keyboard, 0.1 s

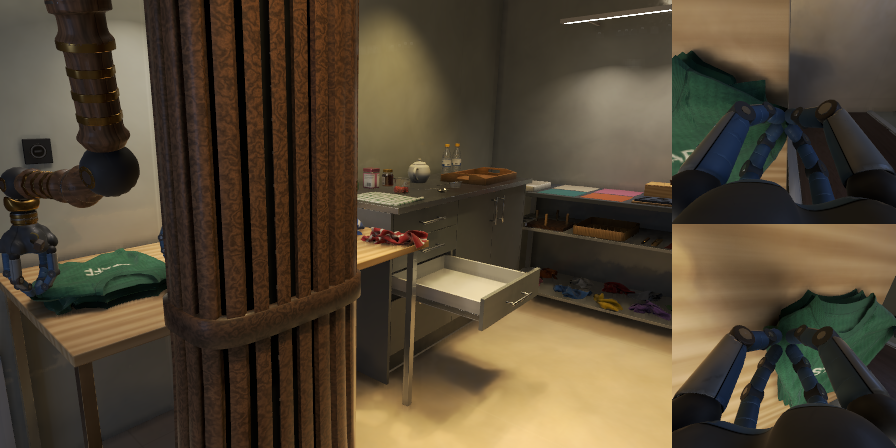R -504 431 1427, -28 92 -29, -96 -28 2, 15, tips 0 -18 179, 17 0 179, 0 17 179, -17 0 179. L -793 446 1179, -1 100 0, 1 0 -100, 7, tips 0 14 174, 12 1 173, 0 -13 173, -13 0 173. Base. Camera 1319, 0 22 98, 100 0 0

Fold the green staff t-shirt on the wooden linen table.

R> a2 r3 s4 i2 l3 z9 thumb 0 -1 0 index 1 0 0 middle 0 1 0 ring -1 0 0 L> a2 s3 x7
